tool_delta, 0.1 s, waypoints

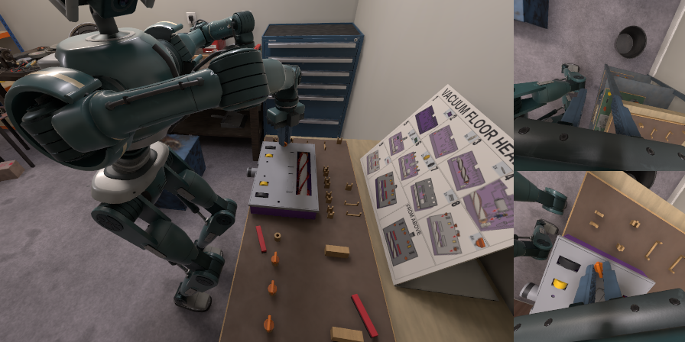R 76 435 640, 0 100 0, 85 0 53, 14. L -50 342 889, 0 100 1, 99 0 -14, 40. Base. Camera 507, -3 66 75, 100 4 0

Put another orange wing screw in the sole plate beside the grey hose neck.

R500500496500500499500 L500501500500500499500 B500500500
